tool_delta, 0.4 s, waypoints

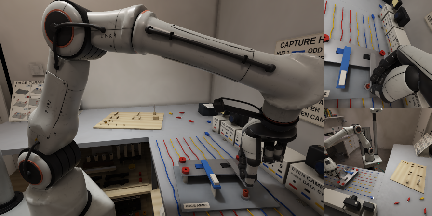R 239 299 364, -4 99 -10, 39 11 91, 4, tips 21 53 176, 34 78 178, 9 78 178, -14 61 80, -31 60 72. Base. Camera 380, 0 27 96, 100 0 0

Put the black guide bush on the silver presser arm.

R500500501499499500503t500498500i500502500m500502500r500500500l501500500 B500500500
